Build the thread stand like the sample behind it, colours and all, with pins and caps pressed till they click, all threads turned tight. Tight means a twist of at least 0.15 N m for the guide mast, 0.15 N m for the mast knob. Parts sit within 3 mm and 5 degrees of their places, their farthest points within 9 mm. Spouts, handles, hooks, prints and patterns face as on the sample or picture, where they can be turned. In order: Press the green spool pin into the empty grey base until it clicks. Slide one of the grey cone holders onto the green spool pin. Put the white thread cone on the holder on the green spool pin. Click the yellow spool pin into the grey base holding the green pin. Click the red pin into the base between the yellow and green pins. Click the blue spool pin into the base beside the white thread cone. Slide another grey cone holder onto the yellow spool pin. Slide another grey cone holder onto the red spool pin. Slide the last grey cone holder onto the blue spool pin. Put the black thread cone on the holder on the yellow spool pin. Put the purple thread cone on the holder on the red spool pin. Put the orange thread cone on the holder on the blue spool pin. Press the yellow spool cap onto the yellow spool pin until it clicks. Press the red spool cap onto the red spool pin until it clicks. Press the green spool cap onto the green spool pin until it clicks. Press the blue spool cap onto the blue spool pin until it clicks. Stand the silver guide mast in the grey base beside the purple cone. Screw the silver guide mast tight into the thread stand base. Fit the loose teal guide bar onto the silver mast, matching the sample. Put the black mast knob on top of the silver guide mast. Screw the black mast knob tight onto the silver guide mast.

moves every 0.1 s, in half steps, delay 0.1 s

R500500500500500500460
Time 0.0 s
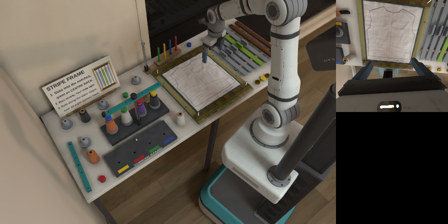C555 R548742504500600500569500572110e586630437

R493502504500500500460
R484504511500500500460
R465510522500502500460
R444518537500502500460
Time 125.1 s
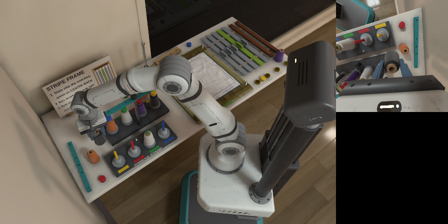C555 R424754398500600500410500456041e508652390

R558490457499496498500
R544506471
R526514482498498501500
R510516493
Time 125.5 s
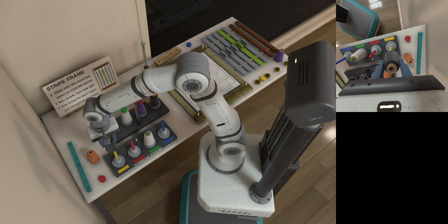C555 R435753389500600500411500454041e516648388

R504512499500500500500
R500506500
hold
hold
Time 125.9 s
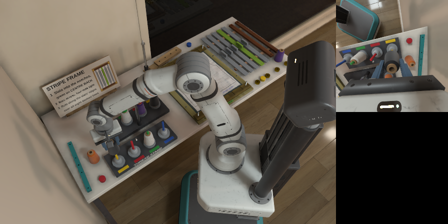C555 R436755389500600500411500454041e515648387

R500510500
R499524498
R499544498
R499560498
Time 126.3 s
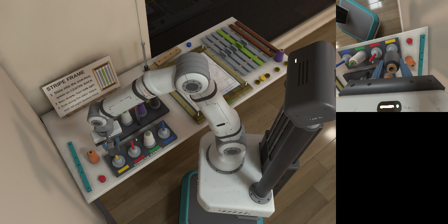C555 R436759389500600500411500454041e513649387

R500570500
R500572500
R500562500
R500546500
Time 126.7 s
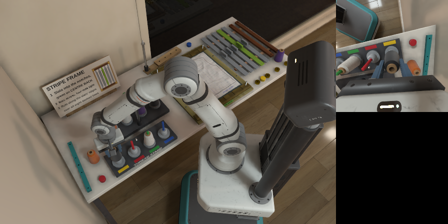C555 R436772389500600500411500453041e506653388

R502530499
R502520499
hold
R500502500
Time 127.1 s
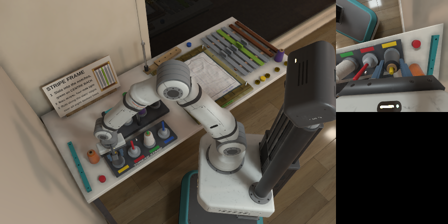C555 R436781388500600500411500454041e501656388

hold
hold
R500500500500500500510
R500500500500500500506
hold
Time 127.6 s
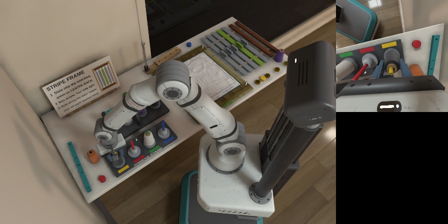C555 R436781388500600500411500454044e501656388

hold
R500492500500500500507
R500480500
R500460500
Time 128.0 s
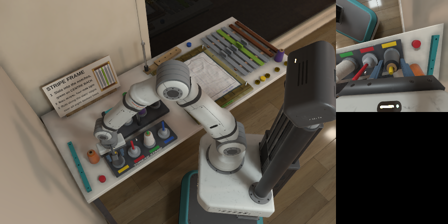C555 R436779388500600500411500454054e502655387

R500440500
R502436501500500500510
R502448501
R508462506500502500500
